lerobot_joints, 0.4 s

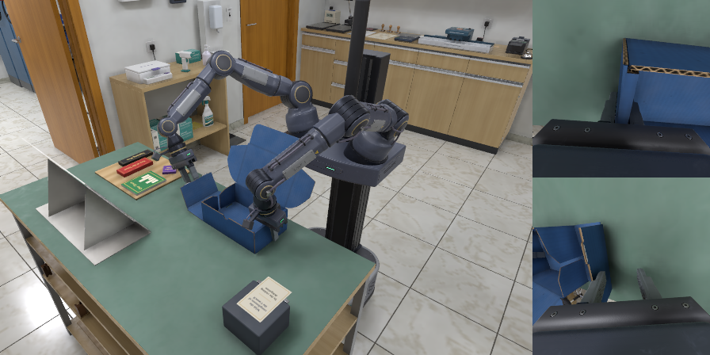R joints 26 55 8 65 4 64 -22, 569 -289 49, 0 52 -86, -1 -86 -52, 51. L joints -6 72 6 55 -24 73 22, 575 94 18, -24 0 -97, -1 -100 0, 14. Torso joints 576. Base. Camera 1248 633 770, -65 -55 -53, -64 76 0
{"right_j1.pos": 25.9, "right_j2.pos": 55.4, "right_j3.pos": 8.3, "right_j4.pos": 65.2, "right_j5.pos": 3.8, "right_j6.pos": 63.6, "right_j7.pos": -22.2, "right_grip.pos": 46, "left_j1.pos": -5.9, "left_j2.pos": 71.6, "left_j3.pos": 6.4, "left_j4.pos": 54.6, "left_j5.pos": -24.4, "left_j6.pos": 73.1, "left_j7.pos": 22.0, "left_grip.pos": 13, "t1.pos": 576.4, "forward.pos": 0.0, "left.pos": 0.0, "turn_left.pos": 0.0}

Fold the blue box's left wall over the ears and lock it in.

{"right_j1.pos": 28.0, "right_j2.pos": 58.9, "right_j3.pos": 13.9, "right_j4.pos": 64.6, "right_j5.pos": 11.0, "right_j6.pos": 67.8, "right_j7.pos": -22.7, "right_grip.pos": 63, "left_j1.pos": -5.7, "left_j2.pos": 73.8, "left_j3.pos": 6.4, "left_j4.pos": 52.3, "left_j5.pos": -24.1, "left_j6.pos": 75.6, "left_j7.pos": 21.1, "left_grip.pos": 13, "t1.pos": 575.8, "forward.pos": 0.0, "left.pos": 0.0, "turn_left.pos": 0.0}
